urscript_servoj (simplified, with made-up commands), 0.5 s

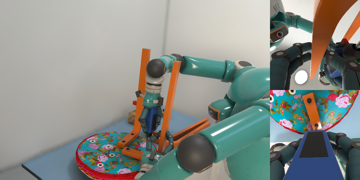R joints 104 19 -69 80 -88 94 23, 429 103 231, 3 2 -100, -51 -86 -3, 35, tips 0 -25 145, 12 28 146, -12 28 146. L joints 75 55 -112 84 -143 -96 120, 366 120 210, -25 -83 49, 96 -27 2, 13, tips 0 18 145, 12 -12 145, -12 -12 146. Torso joints 475. Base. Camera 364 1021 663, 13 -95 -30, -98 -16 7
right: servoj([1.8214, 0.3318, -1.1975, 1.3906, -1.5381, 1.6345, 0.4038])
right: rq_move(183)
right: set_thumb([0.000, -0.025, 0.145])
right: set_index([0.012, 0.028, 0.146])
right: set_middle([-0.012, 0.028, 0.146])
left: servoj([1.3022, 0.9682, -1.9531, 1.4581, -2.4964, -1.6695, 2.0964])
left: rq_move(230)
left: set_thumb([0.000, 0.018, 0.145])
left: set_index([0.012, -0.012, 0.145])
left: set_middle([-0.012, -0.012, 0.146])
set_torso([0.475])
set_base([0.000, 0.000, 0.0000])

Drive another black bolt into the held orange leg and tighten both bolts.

right: servoj([1.8005, 0.3302, -1.2155, 1.3982, -1.5550, 1.6166, 0.4080])
right: rq_move(214)
right: set_thumb([0.000, 0.004, 0.132])
right: set_index([0.012, 0.004, 0.139])
right: set_middle([-0.012, 0.004, 0.139])
left: servoj([1.3063, 0.9706, -1.9502, 1.4611, -2.4944, -1.6702, 2.0966])
left: rq_move(255)
left: set_thumb([0.000, -0.008, 0.132])
left: set_index([0.012, 0.009, 0.136])
left: set_middle([-0.012, 0.012, 0.132])
set_torso([0.474])
set_base([0.000, 0.000, 0.0003])
